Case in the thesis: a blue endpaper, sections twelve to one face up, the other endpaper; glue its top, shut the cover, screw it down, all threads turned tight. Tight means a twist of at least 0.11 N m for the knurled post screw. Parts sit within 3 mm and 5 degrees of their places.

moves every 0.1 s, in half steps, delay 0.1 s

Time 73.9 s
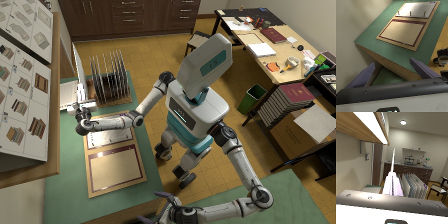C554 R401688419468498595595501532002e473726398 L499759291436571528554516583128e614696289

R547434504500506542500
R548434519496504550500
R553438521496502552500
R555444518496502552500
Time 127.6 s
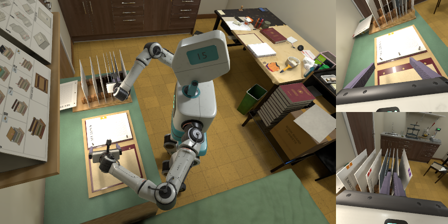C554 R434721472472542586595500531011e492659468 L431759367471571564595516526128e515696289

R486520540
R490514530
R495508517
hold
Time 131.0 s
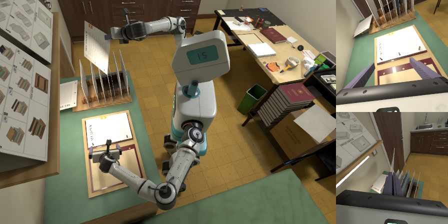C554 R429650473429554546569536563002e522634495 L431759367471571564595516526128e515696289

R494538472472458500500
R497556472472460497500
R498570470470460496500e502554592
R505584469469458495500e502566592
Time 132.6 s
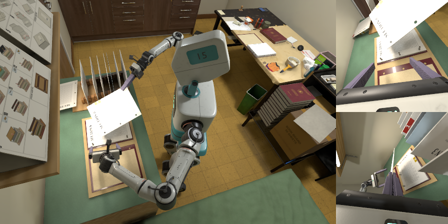C554 R449724446448542426517590539002e533691553 L431759367471571564595515526128e515696289

R515554487482500502500
R510544490483502503500
R508546491483502503500e499538501 Le499500499
R497558494485506507500
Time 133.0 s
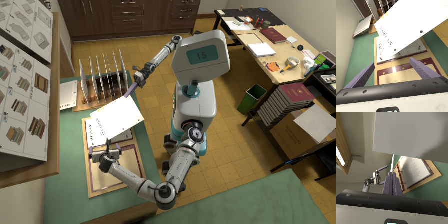C554 R452737444447530421515596525002e534699554 L431759367471571564595515526128e515696289

R484574496485512510500e477554492 Le501500499
R476584493486516514500e463564483
R466596495489520520500
R466590492495518523500
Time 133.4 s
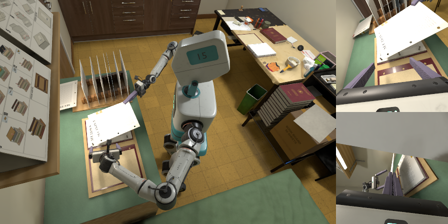C554 R448754442437515424508599513002e530710552 L431759367471571564595516526128e515696289

R470570490500516520500
R479544493500512514500
R490520496
hold
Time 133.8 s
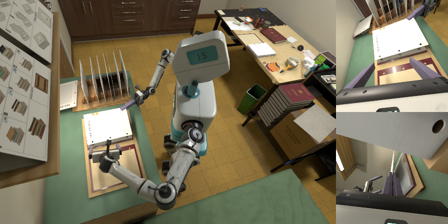C554 R442767441428506431496599512002e519723545 L431759367471571564595516526128e515696289

hold
R501496499499500501500
hold
R501502499
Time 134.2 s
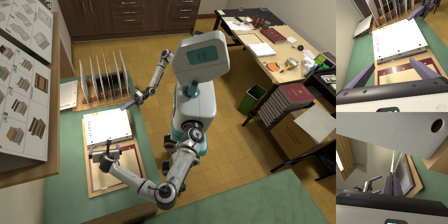C554 R442767441428506431496599513002e519723545 L431759367471571564595516526128e515696289

R500508494496500501500
R500510494
R500508497496500501500
R500506500
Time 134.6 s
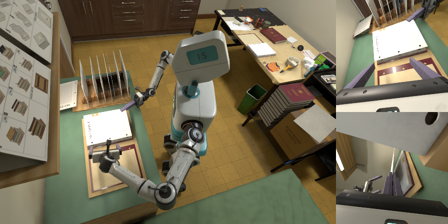C554 R442769440428504431496599511002e518725544 L431759367471571564595515526128e515696289

R501506499
R500504500
R499502501
hold
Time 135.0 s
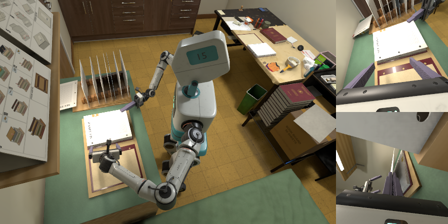C554 R442770440428504431496599510002e518726543 L431759367471571564595516526128e515696289

R499500499
hold
R501500499
hold
R503500500
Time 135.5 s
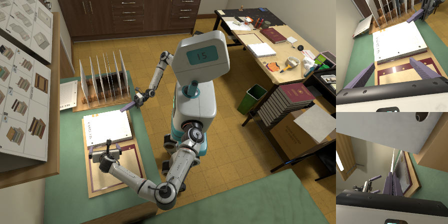C554 R442770440428504431496599510002e518726543 L431759367471571564595516526128e515696289

R501500501
R500504500501500501500
hold
R500502500
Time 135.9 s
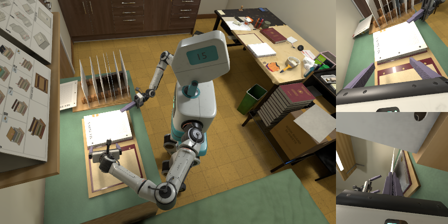C554 R443771440428504431495599511002e518726543 L431759367471571564595516526128e515696289

hold
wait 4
R500496500
hold
hold
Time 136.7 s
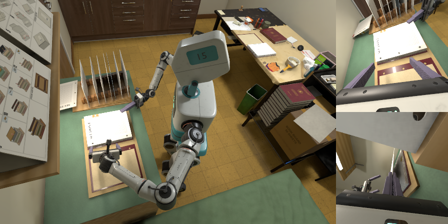C554 R443771440428505431495599511002e518726543 L431759367471571564595516526128e515696289

hold
R500502497506500503500
R501504496511500506540
R503502497507500504540
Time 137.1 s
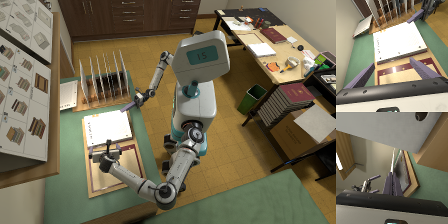C554 R442771440428506431495599513002e518726543 L431759367471571564595516526128e515696289

R501498499501500501540
R500498500500500500535
R500500500
hold
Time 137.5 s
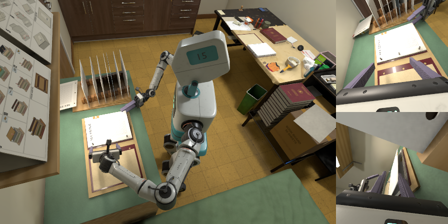C554 R443771439428507431493598517042e518726543 L431759367471571564595516526128e515696289

hold
hold
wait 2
R511500514e509488508
R524500529
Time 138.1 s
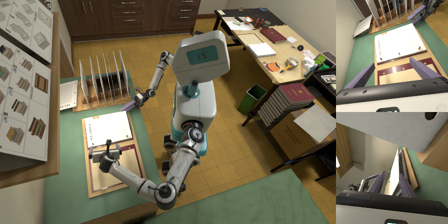C554 R443772440428507431493598517049e518726543 L431759367471571564595516526128e515696289

R530498535
R529498534
R529488536
R526474537501498499492
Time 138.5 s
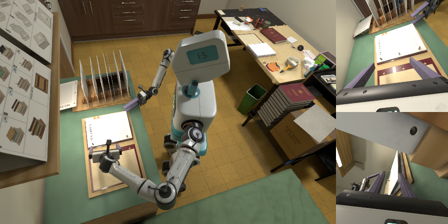C554 R448771446428507431493598517049e524723548 L431759367471571564595516526128e515696289

R502446524507496490500
R482420507510494482500
R491406492507488479492
R513402481504482479500
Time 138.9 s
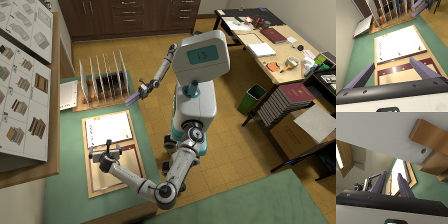C554 R449760452430515430500598521041e534713553 L431759367471571564595516526128e515696289

R532406473501478482494
R545414468498474482500
R555416470496472482500
R563412470493470482500
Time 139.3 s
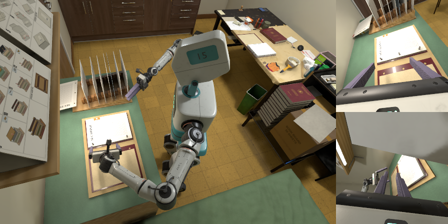C554 R455740447445526421511597523030e541706555 L431759367471571564595516526128e515696289

R562408474490468482500
R559404480488466480500
R544400490484466479500
R528394500481468476500
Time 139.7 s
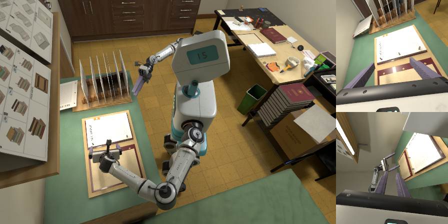C554 R468720442469527409520596521030e543703556 L431759367471571564595516526128e515696289

R500394511479476473500
R473400519474482472500
R446414523471488469500
R425428528471494469500
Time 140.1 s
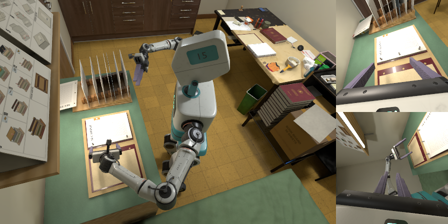C554 R469697444491515402535593511030e534702554 L431759367471571564595516526128e515696289

R427450526476500473500
R439470522481502479500
R465486513489502486500
R487496504
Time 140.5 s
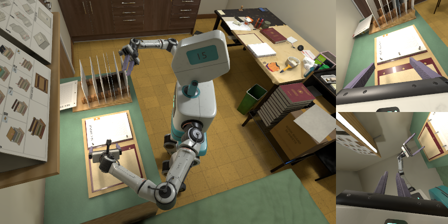C554 R455685449495498400553585496030e523703550 L431759367471571564595516526128e515696289

R497500500
hold
hold
B500500494
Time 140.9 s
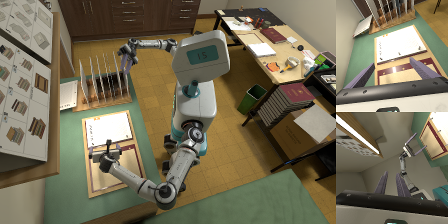C554 R453684450494497400555583494030e523703550 L431759367471571564595516526128e515696289

B500500481
R501500501 B500500464
R501500504 L500500503 B500500450
L499500504 B500500440
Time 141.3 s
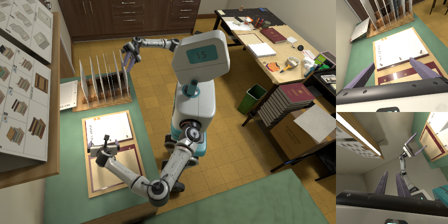C554 R456684458487497401555583490030e530703552 L427759378476571566597515519128e508696292

B500500434
B500500432
B500500434
B500500440
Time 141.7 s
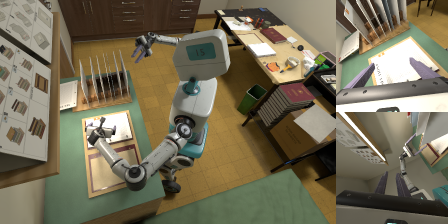C554 R466684480467497406551583479030e557703556 L422759406490571570599515499128e484696306

B500500450
B500500463
L500500497 B500500479
hold
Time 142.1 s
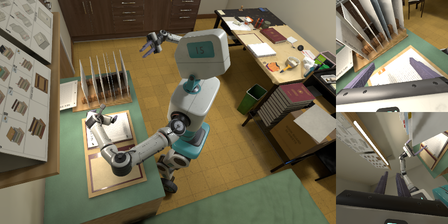C554 R476684493454497411548583472030e579703556 L422759426499571570598515485128e468696320

R497500497 L499500496
hold
L500500500
hold
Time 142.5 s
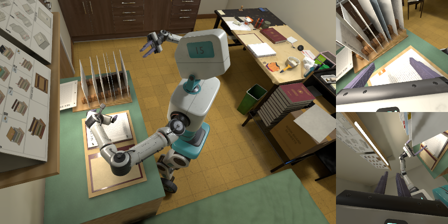C554 R476684493454497411548583472030e580703555 L421759426500571570598516485128e467696320

hold
hold
L473500510503498508492
L444498520506498520500
L418502526506498531500
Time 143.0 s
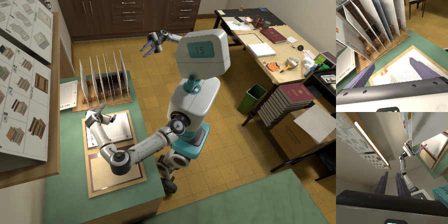C554 R476684493454497411548583472030e580703555 L417759428496570572597520486128e466696321

L401506529506496540500
L393508529505494544492
L393512524502492547500e475510537
L398514518499492550492e475506540
